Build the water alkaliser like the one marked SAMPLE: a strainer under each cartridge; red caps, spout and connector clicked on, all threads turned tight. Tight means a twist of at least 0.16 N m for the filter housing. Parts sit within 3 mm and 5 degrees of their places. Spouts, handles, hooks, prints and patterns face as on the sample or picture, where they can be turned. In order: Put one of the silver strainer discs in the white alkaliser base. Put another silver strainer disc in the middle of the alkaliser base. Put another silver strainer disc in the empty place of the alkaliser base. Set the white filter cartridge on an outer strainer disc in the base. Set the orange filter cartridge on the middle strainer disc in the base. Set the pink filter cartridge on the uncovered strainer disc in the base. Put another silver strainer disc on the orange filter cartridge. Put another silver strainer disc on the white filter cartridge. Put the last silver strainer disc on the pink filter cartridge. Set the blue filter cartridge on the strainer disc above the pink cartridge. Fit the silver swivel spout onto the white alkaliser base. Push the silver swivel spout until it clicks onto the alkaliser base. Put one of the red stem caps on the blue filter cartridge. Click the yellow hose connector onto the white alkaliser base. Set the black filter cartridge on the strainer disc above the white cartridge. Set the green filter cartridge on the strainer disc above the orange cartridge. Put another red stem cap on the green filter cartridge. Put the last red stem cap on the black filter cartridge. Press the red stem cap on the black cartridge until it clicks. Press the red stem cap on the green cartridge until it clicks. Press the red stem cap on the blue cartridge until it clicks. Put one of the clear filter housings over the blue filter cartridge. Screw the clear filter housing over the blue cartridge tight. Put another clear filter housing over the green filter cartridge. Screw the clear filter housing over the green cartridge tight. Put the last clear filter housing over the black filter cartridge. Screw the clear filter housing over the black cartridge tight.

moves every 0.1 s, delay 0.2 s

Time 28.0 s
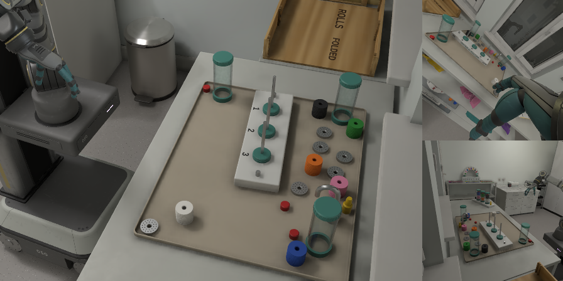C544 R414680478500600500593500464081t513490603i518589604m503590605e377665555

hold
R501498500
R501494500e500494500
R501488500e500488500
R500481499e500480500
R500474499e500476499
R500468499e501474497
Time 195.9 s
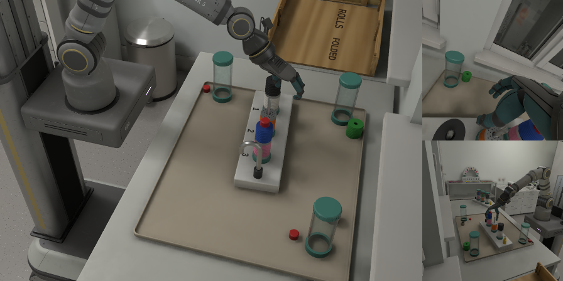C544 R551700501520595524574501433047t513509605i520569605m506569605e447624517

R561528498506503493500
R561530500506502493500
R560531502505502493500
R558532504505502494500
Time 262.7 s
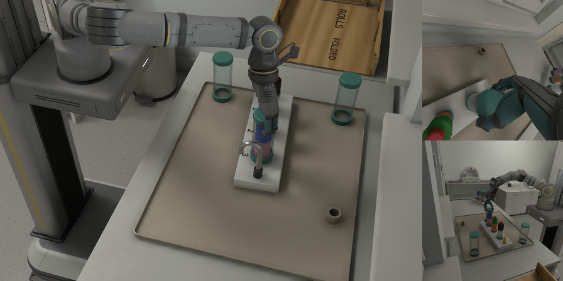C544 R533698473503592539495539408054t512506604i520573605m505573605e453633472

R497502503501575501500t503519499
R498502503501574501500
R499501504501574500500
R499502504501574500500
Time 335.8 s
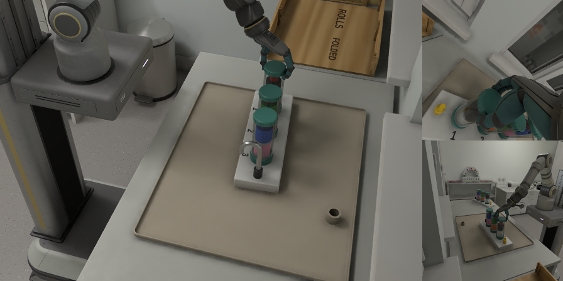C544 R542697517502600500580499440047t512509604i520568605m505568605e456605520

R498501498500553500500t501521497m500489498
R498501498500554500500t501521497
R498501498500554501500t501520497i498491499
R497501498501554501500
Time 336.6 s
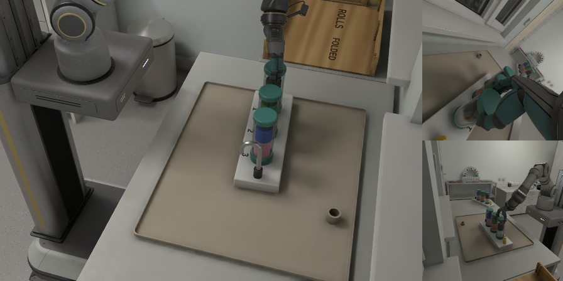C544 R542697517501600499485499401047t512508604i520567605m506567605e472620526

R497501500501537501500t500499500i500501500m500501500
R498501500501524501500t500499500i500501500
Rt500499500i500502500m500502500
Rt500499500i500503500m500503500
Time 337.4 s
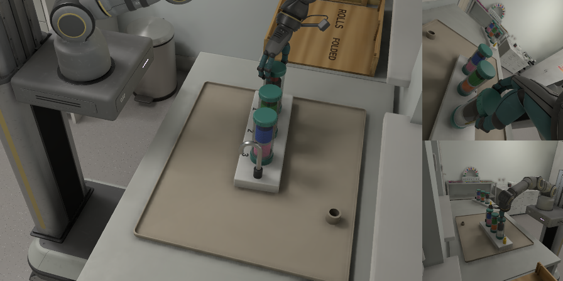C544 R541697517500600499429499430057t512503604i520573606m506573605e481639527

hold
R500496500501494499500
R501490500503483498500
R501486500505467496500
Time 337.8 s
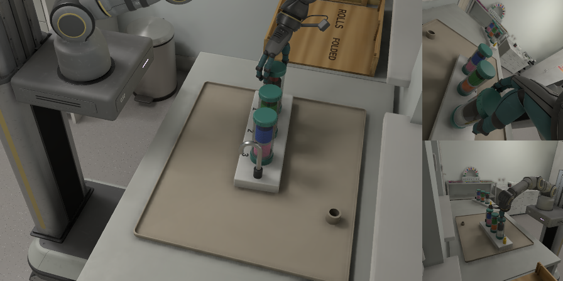C544 R541697517500600499429499430070t512498604i520580606m505580605e481639527

R500486499508451495500
R499492498510440496500t501506500i500496500m500495500
R499499498512434498500e461447483
R499505498511437500500i500496500
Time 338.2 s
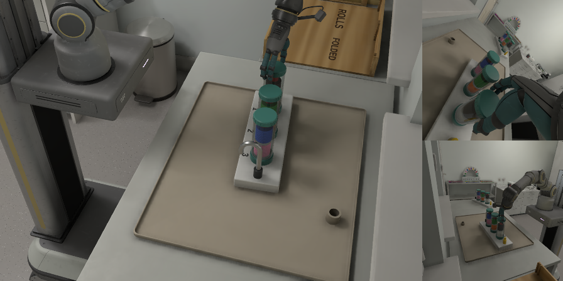C544 R542694517503600504452505412070t512498604i520580606m505580605e476627525

R500508499510446501500t500506500i500496500m500495500
R500507499507462501500t500506500i500496500m500495500
R500504499504478500500i500496500m500495500
R500502499t500505500i500496500m500495500
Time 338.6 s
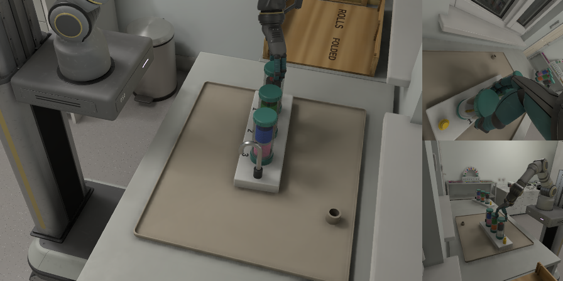C544 R541695518495598517527518405057t513505604i520575606m505574605e464611518

Rt500501500i499500500m500499500
Rt500508500i499497500m500497499
Rt500515499i499494500m500494499
R500500500500503500500t500519498i500492500m500491499
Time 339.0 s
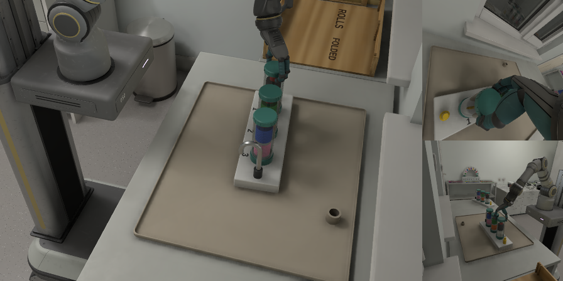C544 R541695517492598519539520410052t513508604i520573605m505572605e463610517

R500500500500514500500i500492500
R499501499500528500500t500518497i500490499m500490498
R499501499501547500500
R499501499501562500500t502518497
R499501500501571500500i498492500
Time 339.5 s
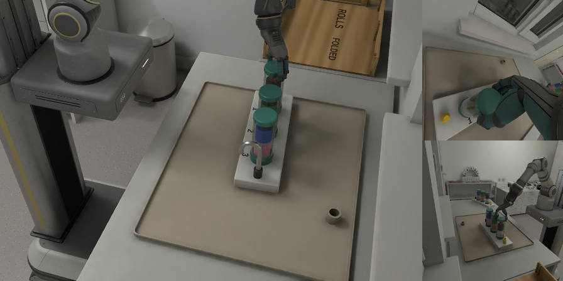C544 R541695518495598519527520406050t512510604i521572605m505571605e464611518

R499500501500575500500e529540494
R499500501500576500500e527543486
R499500500501576500500e524545479
R499501500501576500500e519543480
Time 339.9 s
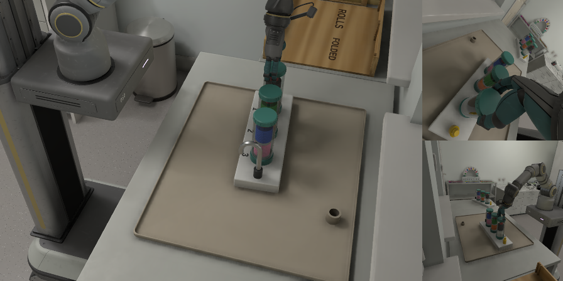C544 R542696518510598518457521412049t512509604i520572605m505571605e472620520

R499501500501576500500e514539479
R499501500501577500500e508531475
R499501500501577500500e500521469
R500501499501577500500e492513460
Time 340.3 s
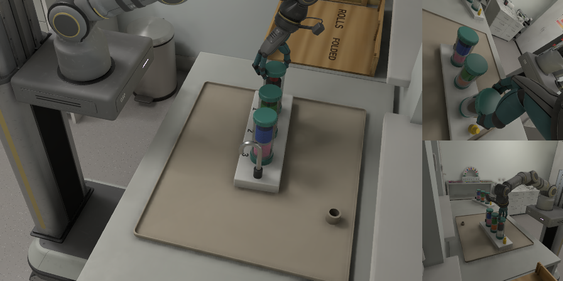C544 R542696518521598504406521475050t513509604i520572605m505571605e479635514

R500500499501576499500e486503452
R501500499501576499500e478499446
R501500499500576499500e472493446
R501500499500577499500e468490449
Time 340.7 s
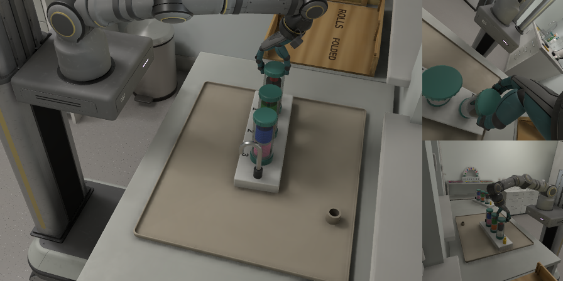C544 R542696517517598487420521556050t511508604i520571605m504570604e479640503

R501499499500577499500t505520498m501492500
R501500499500577498500
R501500499500576498500
R500500499500576499500
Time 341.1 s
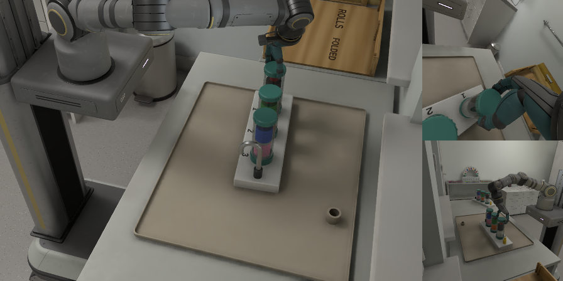C544 R542696517499598478501522598050t511509604i520572605m504571605e467635484

R500501499500575499500t502514499i499493500m500492499
R499501499500565499500t501505500i500498500m500497500
R499502500500552499500t500499500i500501500m500501500e490455545
R499500499500533499500t500499500m500502500
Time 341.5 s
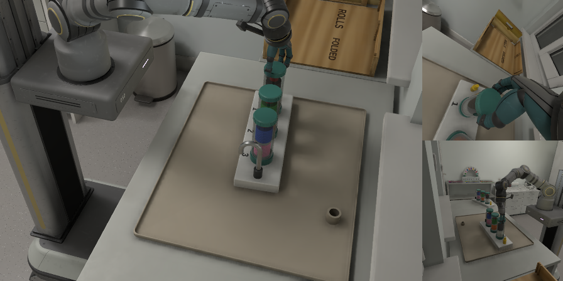C544 R542696517485598485568521570050t512509604i520572605m505571605e460624484

R499500499500518499500t501498500i500502500m500502500
Rt501498500i500503500m500502500
R500499498t501493500i500506500m500505500
Rt501491500i500509500m501508500
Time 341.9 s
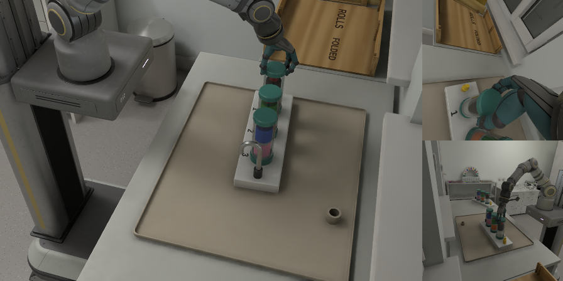C544 R541696518481598494593520531054t512507604i520574605m504574605e457612497

Ri500505500m501506500
Ri500501500m501502500
R500498499500494500500t500499500
R500494500500483500500
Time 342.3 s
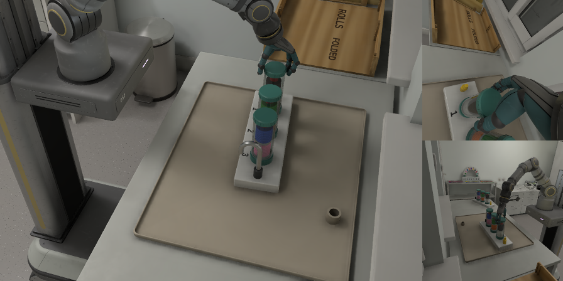C544 R541696517481598494593520530069t512500605i520582606m505581605e457611497

R500492500500468501500
R499491501500452501500e507533463
R499493501500441500500e513550457
R499495499500435500500e519556466
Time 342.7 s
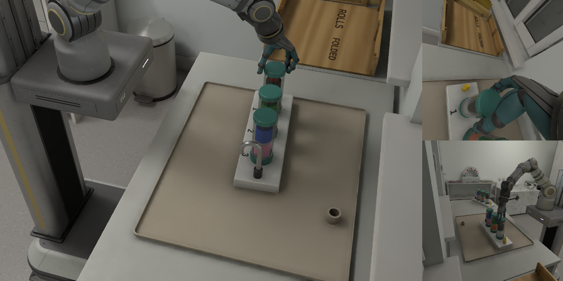C544 R541695517482598490588521544069t513498605i520580606m506580605e457613494

R500497498500433499500
R499499498500432500500
R499500500500432500500
R498500500500432501500
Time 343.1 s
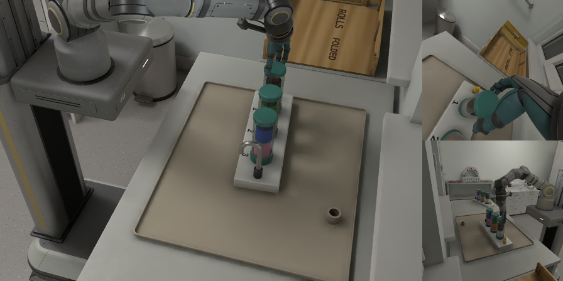C544 R541693517494598479531521593069t513498605i520580606m506580605e465633483

R498502500500432500500t500505500i500496500m500495500
R498504499500432500500
R498507499500436500500i500496500m500495500
R498508499499445501500t500504500i500496500m500495500
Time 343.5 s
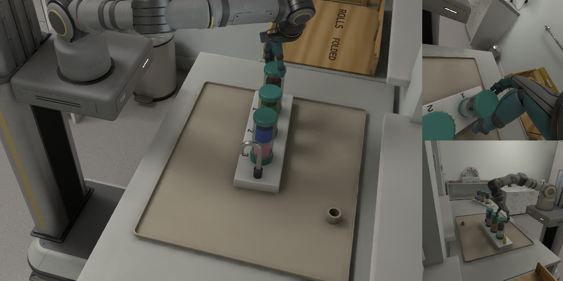C544 R542693517510598481457521588065t513500605i520578606m506578605e475642492

R499507500499459501500t500504500i500496500m500495500
Rt500504500i500496500m500495500
R500501500500490500500t500504500i500496500m500495500
Rt500499500i500496500m500501500
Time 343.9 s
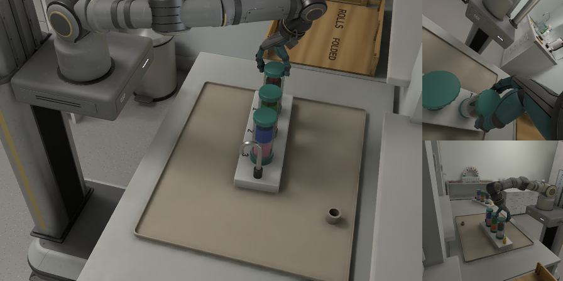C544 R541696517518598489417521552056t513505605i520574606m505573605e479645500

Ri500496500m500501500
Rt500504500i500499500m500498500
R500500499500501499500t500512500i499496500m500494500
R500500499500511499500t500518498i499493499m500491498
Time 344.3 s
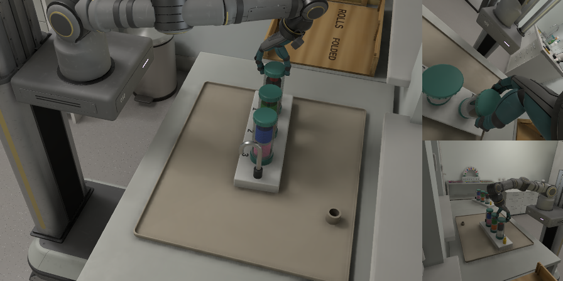C544 R541696517518598491413521544054t513505605i520571606m505572605e480645502

R500500499500525500500t501518498i499491499m500491498
R500500500500543500500t501518498i499490499m500490498
R501499500500558500500t502518498
R501499500500567500500
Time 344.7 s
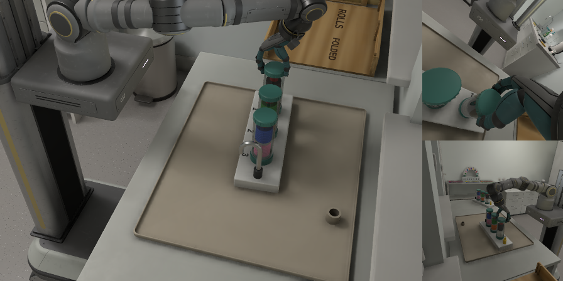C544 R541696517517598488421521557050t512508604i520570605m505570605e479645500

R501499499500572500500
R501500499500573500500
R501499499500573499500
R501500498500573499500
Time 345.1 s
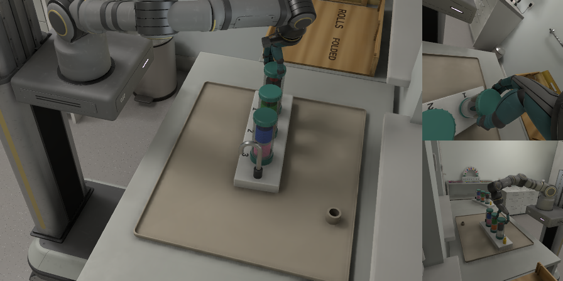C544 R542696517502598478490522597050t512508604i520570605m505570605e470638486

R501500498501572499500t502514499i500492500m500492499
R500500498501564499500t501505500i500497500m500497500
R500500498501552499500t500499500i500501500m500501500
R499500498500534500500m500501500
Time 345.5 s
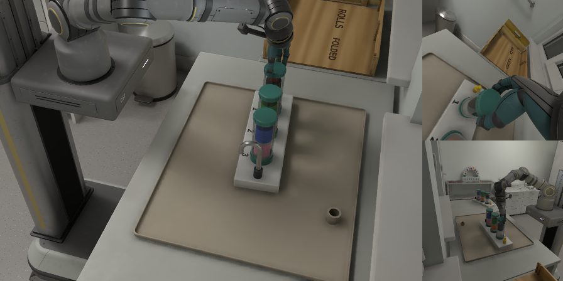C544 R542697517487598484563521575050t512508605i520571605m506571605e461625483

Rt500498500i499502500m500501500
Rt500498500i499502500m500502500
Rt500495500i500505500m500504500
R500499499t501492500i500508500m500508500
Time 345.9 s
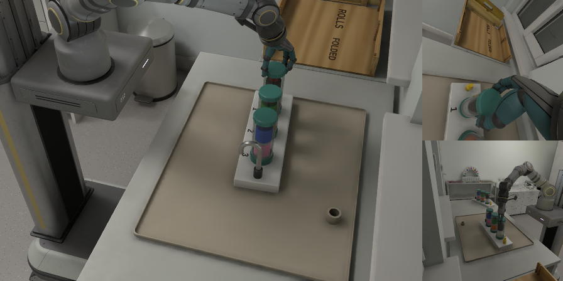C544 R541697517483598489582521554054t512506605i520573605m506573605e458619487

hold
Ri500503500m500504500
Rt500499500
hold
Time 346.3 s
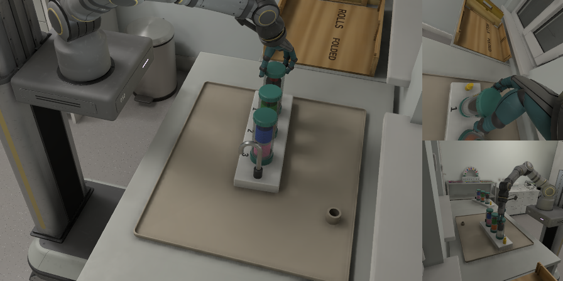C544 R541697517483598488582521553069t513499605i520581605m506581605e458619487

R500499500
hold
Rm500499500
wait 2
R500496500500487500500
R500492500500473500500
R499491500500453500500
R499492500500440500500
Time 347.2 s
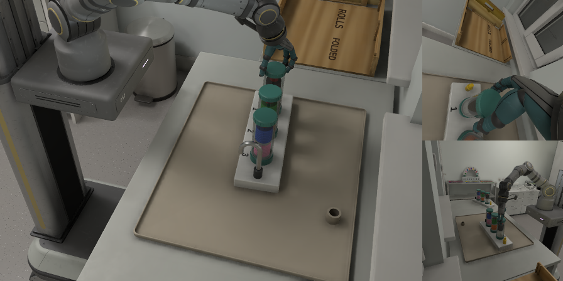C544 R541696517484598487579521558069t513499605i520580605m506580605e458619487

R499495500500431500500
R499498500500427500500
R498500500500426500500
R498501499500426501500t500502500i500497500m500497500
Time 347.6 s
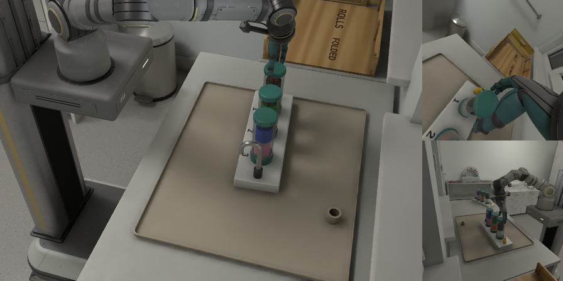C544 R542693517497598479516521596069t513499605i520580605m506580605e466633483

R498503499500426501500t500505500i500495500m500495500
R498506499500428501500i500495500
R498508499499437500500t500504500i500495500m500495500
R499508499499449500500t500504500i500495500m500495500
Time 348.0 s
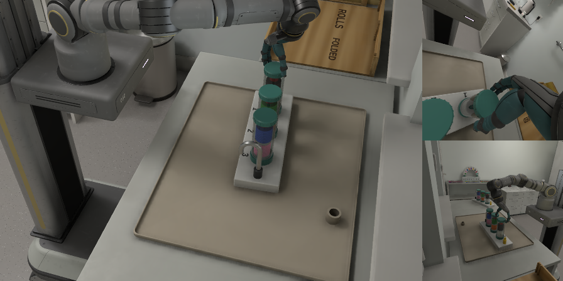C544 R542694517513598484439521577061t513502605i520576605m506576605e477643495

R499505499499468500500t500504500i500495500m500495500
R500502500500483500500t500504500i500495500m500495500
R500500499t500504500i501500500m500501500
Ri500498500m500498500
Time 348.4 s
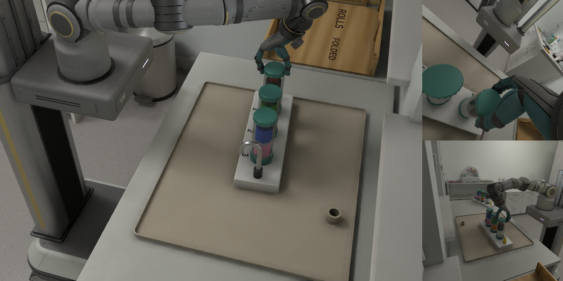C544 R541696517519598491412521543054t513506605i520572605m506572605e480645501

Rt500510500i500495500m500495499
Rt500516499i499491500m500491499
Rt500517498i499490499m500491498
Rt500518498i499489499m500490498
R500500498
Rt501517498
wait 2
R500500499499513500500
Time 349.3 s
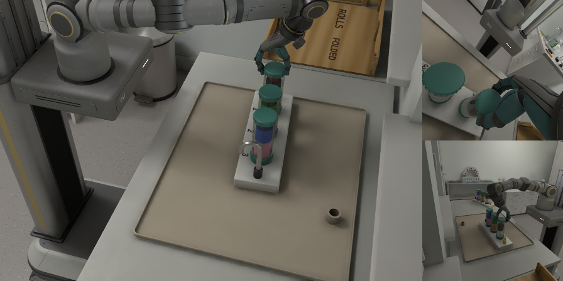C544 R542696517519598492411521541050t513508605i520570605m505570605e480645502

R500500499499528500500
R500500499500548500500
R501500499500562499500
R501500499500571499500
R501500499500575499500
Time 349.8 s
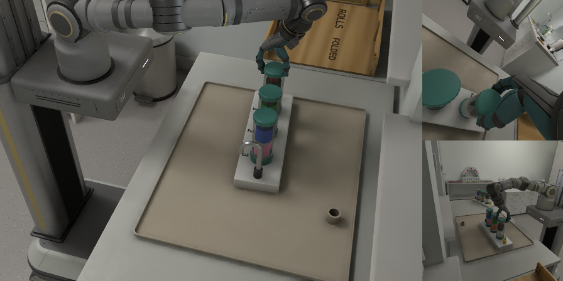C544 R542697517515598485429521567050t512508605i520570605m505570605e477644495

R501500498501576500500e465475463
R501500498501577500500
R501500498501577500500
R501501497500575499500t502513499i499492500m500492499
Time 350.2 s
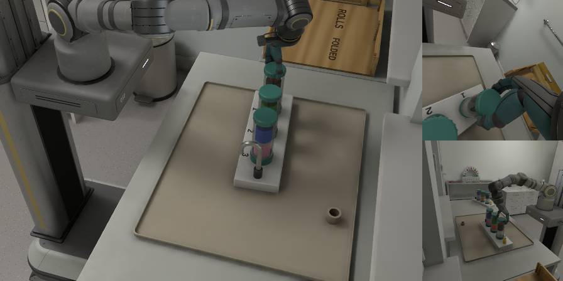C544 R542697517500598478502522598050t512508605i521571605m505571605e467636483

R500500497500565499500t501504500i499497500m500497500
R499500497500553499500t500499500i500501500m500501500
R499500498501534500500t499499500i500501500m500501500
R499500498t500498500i500501500m500501500
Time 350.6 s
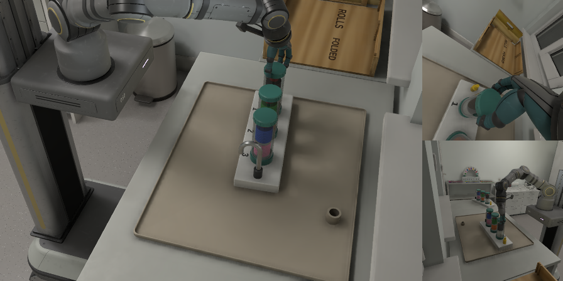C544 R542697517486598484566521572050t512508605i521571605m505571605e460625483

Rt500497500i500501500m500502500
Rt500494500i500505500m500505500
Rt500492500i499508500m500508500
Rt501494500m500506500
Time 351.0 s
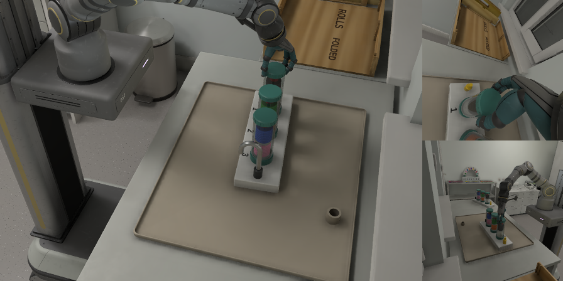C544 R541697517482598490584521550055t512506605i521574605m505574605e458619487

Rt501496500i499503500m500503500
R500498500500493500500
R500494500500481500500i500499500
R500492500500464500500
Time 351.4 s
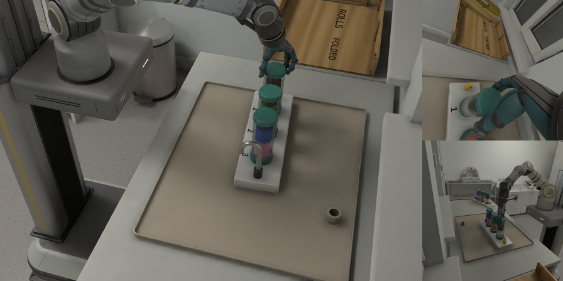C544 R541697517482598489584521550069t512499605i520581605m506581605e458619487

R499491500500448500500
R499493500500436500500
R499496500500430500500
R499499500500427500500
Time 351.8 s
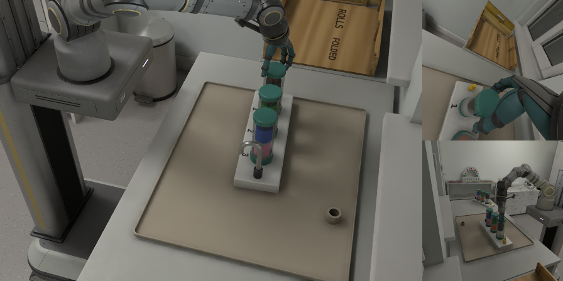C544 R541695517486598484564521574069t513498605i520580605m506581605e460625483

R498500500500427500500
R498502500500427500500t500504500i500495500m500495500
R498504499500427500500
R498507499500433500500t500504500i500495500m500495500
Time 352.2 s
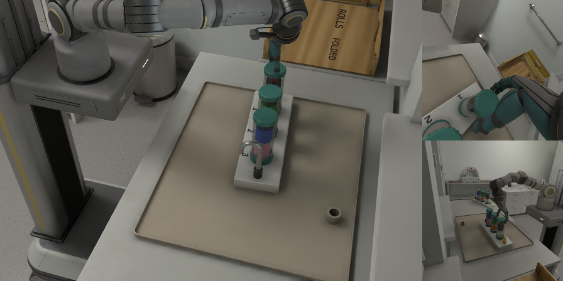C544 R542694517504598479482521596069t513498605i520580605m506581605e472640488

R499508499499443501500t500504500i500495500m500495500
R499507500499459500500t500504500i500495500m500495500
R499504500499476500500t500504500i500495500m500495500
Rt500504500i500499500m500500501
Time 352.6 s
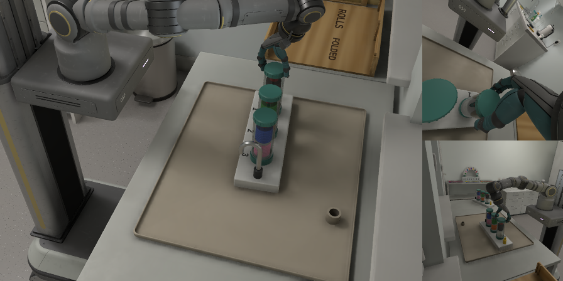C544 R542696517517598488422521559058t513503605i520573605m505574605e479645499

Rt500504500i500501500m500501500
Rt500501500i500498500m500498500
Rt500508500i500494500m500494499
R500499500500502500500t501514499i499491500m500490499
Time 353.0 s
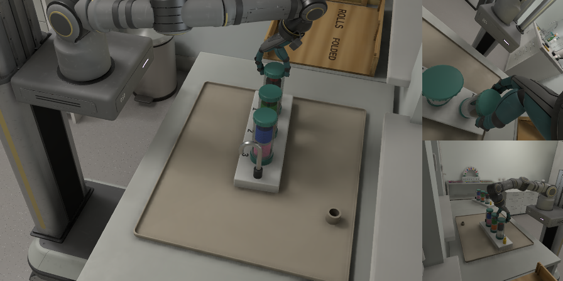C544 R541697517519598490414521547054t513507605i520572605m505573605e480645500

R500500499500513500500t501517498i499491499m500490498
R501500500500527500500t501518498i499490499m500489498
R501500500500545500500
R501499500500559499500
R502499499500568499500
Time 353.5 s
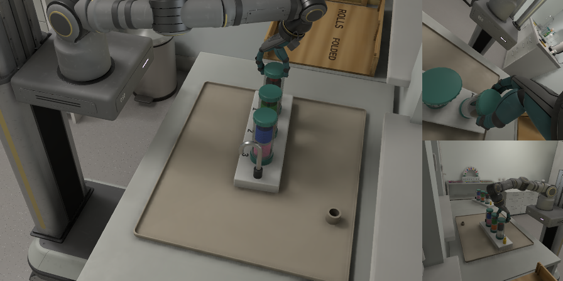C544 R541697517517598488420521556050t513508605i520570605m506571605e479645499

R502499499501572499500
R502500498501573500500
R502500498501573500500e466470475
R502500498500573500500
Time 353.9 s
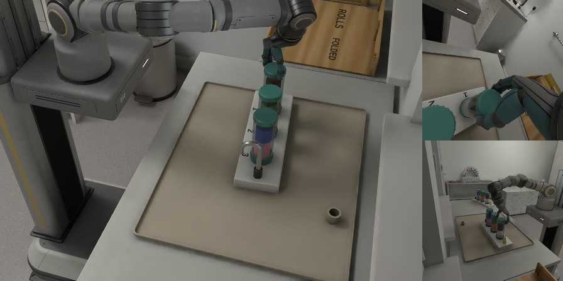C544 R541697517504598479485522596050t513508605i520570605m506571605e469638485

R501500497500572499500t501513499i499492500m499492499
R501500497500563499500t500504500i500497500m500497500
R500500497500551499500t500499500i500501500m500501500
R500500497501532499500i500501500m500501500
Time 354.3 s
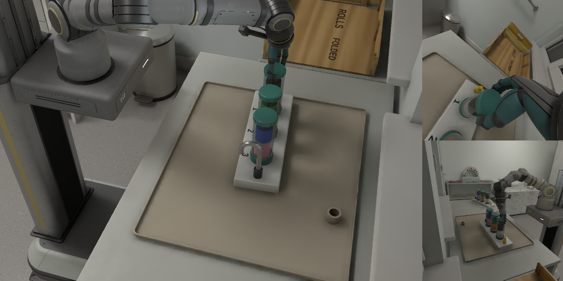C544 R542697518489598482552522583050t513508605i520570605m506571605e462629482

Rt500498500i500502500m500502500
R500500498500506500500t500497500i500502500m500502500
Rt500494500i499506500m500505500
Rt500492500i499509500m500508500
